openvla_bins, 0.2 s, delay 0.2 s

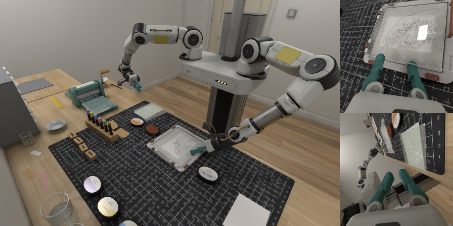R -195 -157 1124, 57 72 -39, -24 60 76, 12. L 120 166 786, -71 43 55, 60 -3 80, 50. Camera 618, 0 -83 -56

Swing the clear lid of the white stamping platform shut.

128 128 128 128 128 128 43 132 129 125 128 128 128 177
